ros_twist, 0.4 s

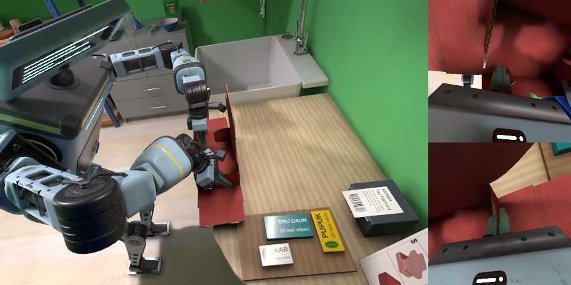R 568 -164 819, 55 -1 -83, -2 -100 0, 2. L 491 8 833, -4 -21 -98, 3 -98 21, 0. Base. Camera 597 -631 1460, -7 72 -69, 99 -3 -14

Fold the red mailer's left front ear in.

right_twist: {linear: {x: 0.000, y: 0.000, z: 0.000}, angular: {x: 0.00, y: 0.00, z: 0.00}}
right_gripper: {position: 0.000}
left_twist: {linear: {x: -0.026, y: -0.017, z: 0.000}, angular: {x: 0.00, y: 0.01, z: 0.00}}
left_gripper: {position: 0.000}
cmd_vel: {linear: {x: 0.000, y: 0.000}, angular: {z: 0.000}}
